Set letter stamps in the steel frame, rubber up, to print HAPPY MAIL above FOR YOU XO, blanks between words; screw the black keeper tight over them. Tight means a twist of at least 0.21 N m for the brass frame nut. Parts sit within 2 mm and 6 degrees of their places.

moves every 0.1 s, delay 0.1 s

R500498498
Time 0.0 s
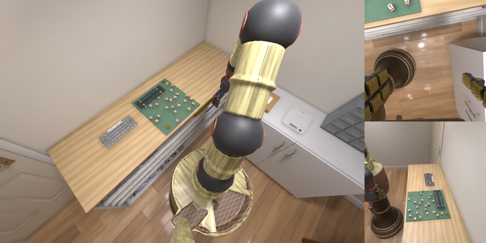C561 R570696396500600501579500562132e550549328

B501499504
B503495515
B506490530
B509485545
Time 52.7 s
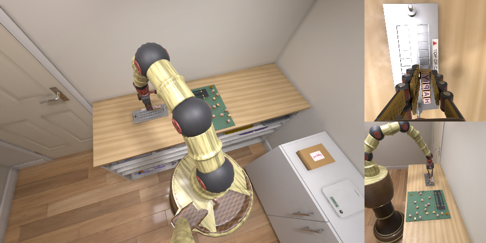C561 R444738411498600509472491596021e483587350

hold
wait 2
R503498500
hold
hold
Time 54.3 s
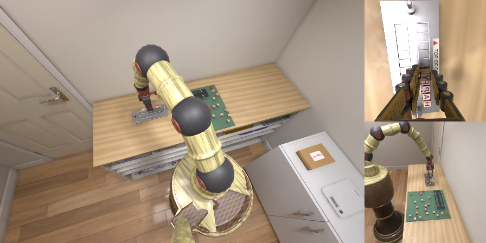C561 R444742412498600509472491595021e482590351

R502505499
R501505499
R501504500
R501504500
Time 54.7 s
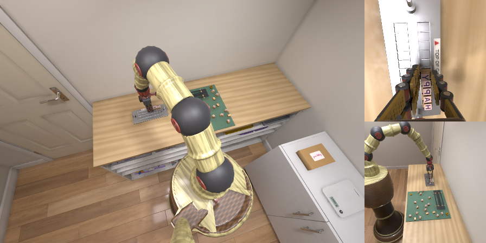C561 R444744412498600509472490595021e482591352

R501503500499500500500
R501502500497500500500
R500500500496500499500
R501501500496500499500
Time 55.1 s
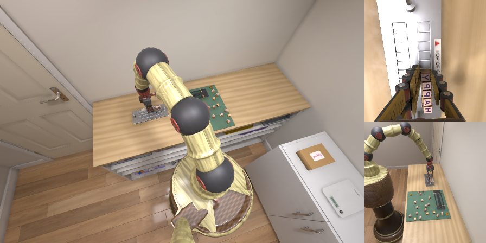C561 R444746412498600507472492596021e482593353

R501501500
R501501500499500500510
R501501500500500500507
hold
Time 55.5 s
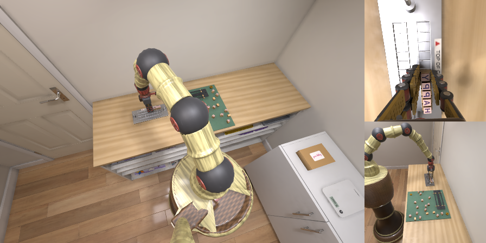C561 R444746412499600503472497596021e481595354

hold
hold
hold
hold
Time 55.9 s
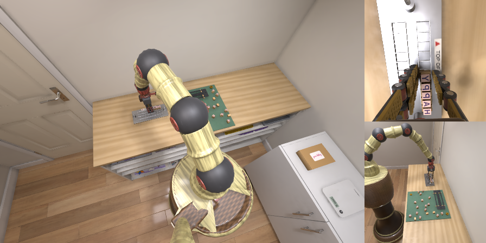C561 R444747412499600503472497596029e481596354

hold
hold
hold
hold
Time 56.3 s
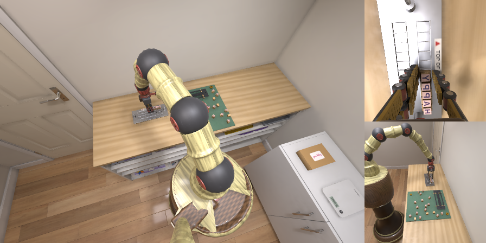C561 R444747412499600503472497596029e481595354

hold
R501488499
R503478499
R512466502
R525463505
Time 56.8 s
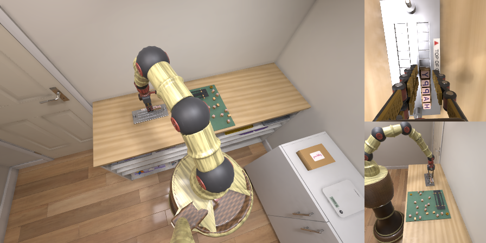C561 R445741412499600504472496596029e483592353

R544471510499499500500
R560485513
R569496515499499499500
R570498516500499499500
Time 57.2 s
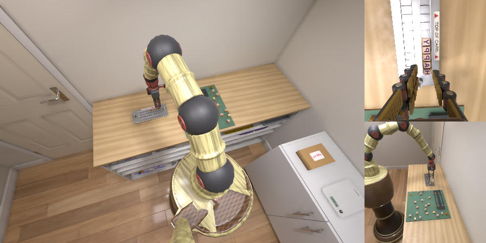C561 R463732417499600503471497596029e493583353

R569498515500498499500
R569499513
R568498515500498500500
R568498514
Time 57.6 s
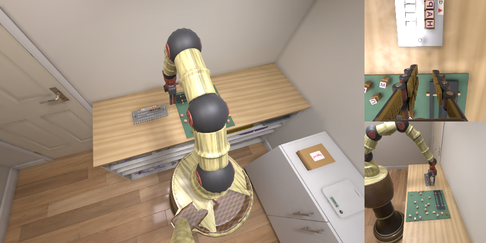C561 R490732422499600503469497595029e508581357

R569498515499498499500
R568498514
R568499515
R568498514500499499500
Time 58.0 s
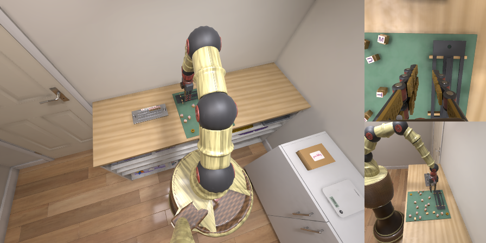C561 R517732429498600501467498594029e523581361

R568498514500498499500
R568498514500498499500
R567499514500498499500
R566499515
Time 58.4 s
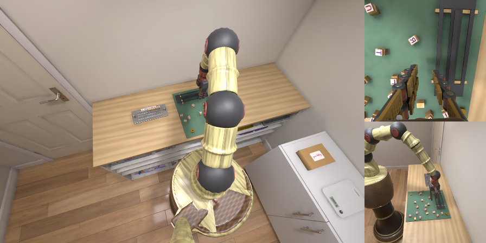C561 R544732434499600501464499593029e538584363

R560503513500499498500
R550508510500499498500
R532514506
R517519503500499499500
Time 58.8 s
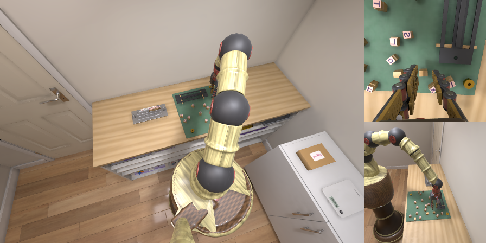C561 R567735439499600500463500593029e551590366

R505517500
R501512499
R499504499
hold
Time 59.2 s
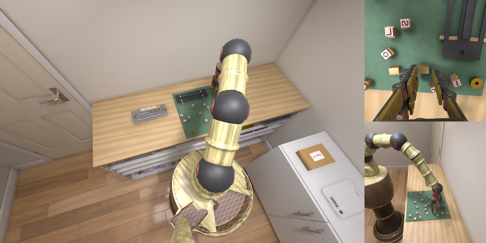C561 R570742440500600500462500593029e554596368

hold
hold
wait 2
R499498498
R498498498
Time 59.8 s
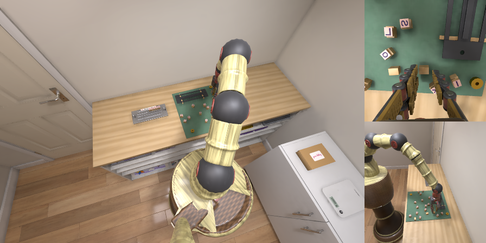C561 R569742440500600500462500593029e554597368

Re501500505
hold
hold
hold
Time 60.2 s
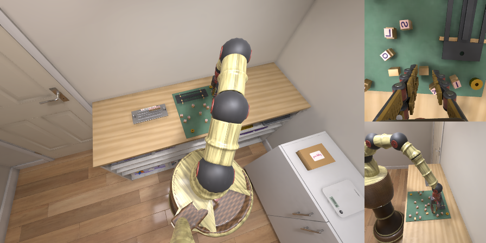C561 R569742440500600500462500593029e554596369

R501499497
R501501495501501500500
R501504495
R500506497
R499508499
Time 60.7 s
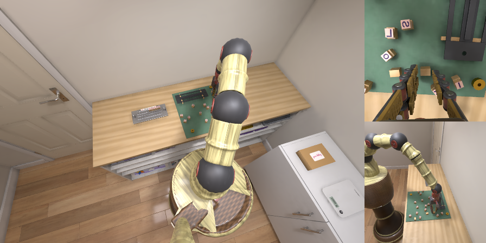C561 R569743439500600501463499593029e554596369

R499508500500500500489
R500505499
R500502498
R500500498
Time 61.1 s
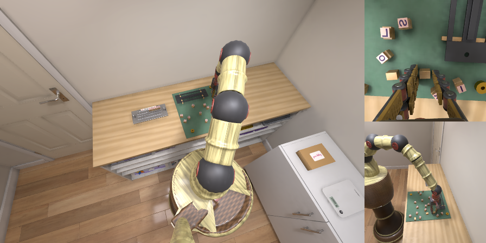C561 R569747439500600500463500593029e554599370

hold
hold
hold
hold
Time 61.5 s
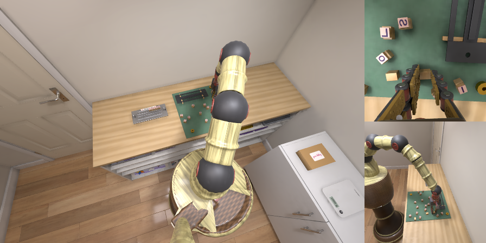C561 R569747439500600501463499593022e554599370

R500498499500500500495
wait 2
R500488498
R498477498
R489464496
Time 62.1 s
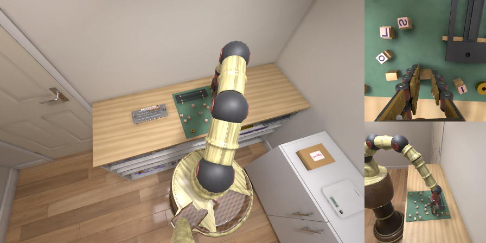C561 R569746439500600500463500593021e554599369

R476461492500501501500
R457469489
R441483485500501500500
R432495483501501500500
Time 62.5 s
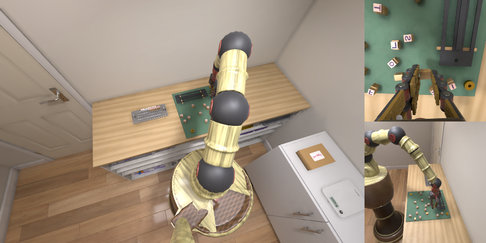C561 R560733437499600502464498593021e548587365

R430498483
R431498483501501502500
R432498483501501502500
R432498482501502501500
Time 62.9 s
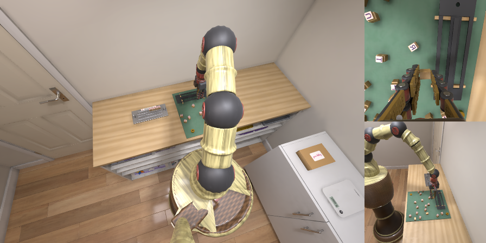C561 R534732431500600503465497594021e534582362

R431498482501502501500
R430498482501501501500
R431499483502501502500
R431499483
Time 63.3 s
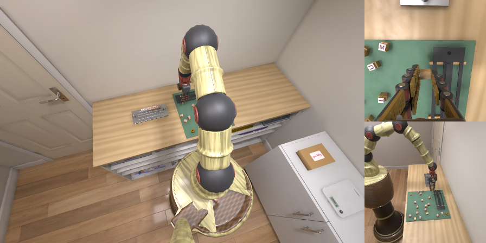C561 R506732425500600504467496594021e518579359

R431498483501501502500
R431498483501501501500
R431498483502502501500
R431498484
